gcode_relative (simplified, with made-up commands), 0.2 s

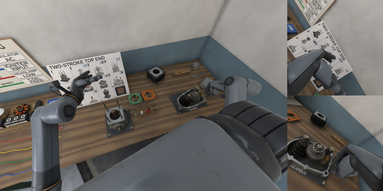R 256 -591 99, 0 0 -100, 97 -23 0, 1, tips 16 37 123, 24 56 125, 6 53 124, -14 43 56. L 549 0 295, 37 -92 -10, -83 -38 40, 96, tips 17 13 122, 29 -106 123, 6 -107 125, -18 -107 121. Base. Camera 112 -34 678, 48 -27 -83, -48 -88 0

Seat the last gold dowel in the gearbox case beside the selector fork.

T1 G91 G1 X-2.8 Y1.4 Z-13.1 A0.3 B0.2 C0.4 S0.0
